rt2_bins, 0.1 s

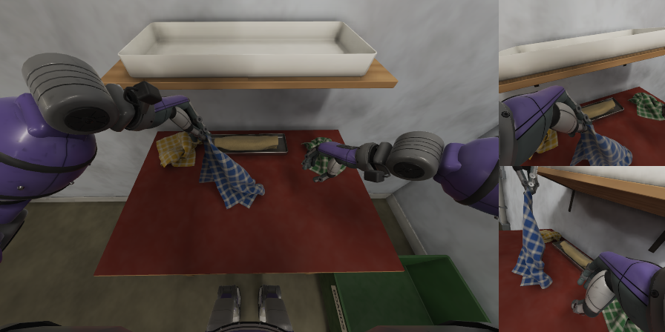R 367 -184 161, -4 29 -96, 89 44 10, 30, tips 15 24 124, 21 69 125, 4 69 125, -13 70 122. L 390 112 287, 2 -44 -90, -100 -1 -2, 0, tips 14 -46 124, 26 -48 125, 4 -48 126, -13 -47 122. Base. Head 0 54. Camera 97 0 568, 58 0 -81, 0 -100 0

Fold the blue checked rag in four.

0 128 127 126 128 128 128 175 128 128 128 128 128 128 128 128 128 128 128 128 127 126 141 138 125 121 255 128 128 128 128 128 128 128 128 128 128 128 128 128 128 128 128 128
